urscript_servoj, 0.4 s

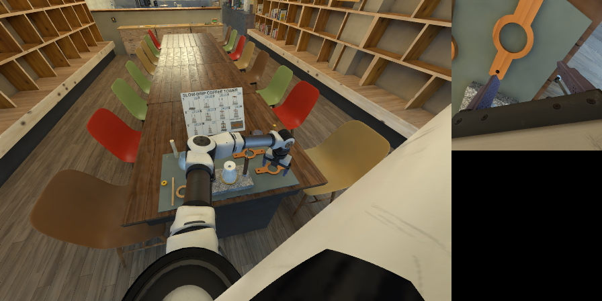R joints 20 84 101 82 98 74 -37, 529 -521 809, 3 -8 -100, -92 -40 0, 102. Torso joints 674. Base. Head -32 46. Camera 238 -43 1467, 59 -37 -72, -53 -85 0
servoj([0.3461, 1.4625, 1.7677, 1.4266, 1.7026, 1.2950, -0.6417])
rq_move(20)
set_torso([0.674])
set_base([0.000, 0.000, 0.0000])
set_head([-0.5572, 0.8056])

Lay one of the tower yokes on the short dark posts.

servoj([0.5570, 1.4073, 1.7447, 0.9663, 1.6098, 1.3288, -0.2885])
